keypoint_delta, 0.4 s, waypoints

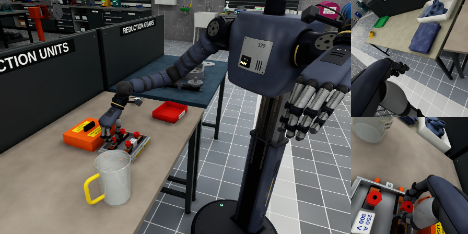R -263 596 887, 0 100 1, -58 1 -82, 20, tips 16 28 124, 24 62 125, 7 64 125, -9 40 60, -21 40 54. L 244 212 392, 0 100 0, 82 0 58, 96, tips 15 12 123, 21 -106 124, 4 -106 125, -13 -107 122, -28 -104 102. Base. Camera 659, 1 48 88, 100 -2 0

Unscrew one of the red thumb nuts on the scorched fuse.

R497500502475500491530500506t501517495i499492497m500492497r500501498l500500498 L500500499499501501499501501 B500500500
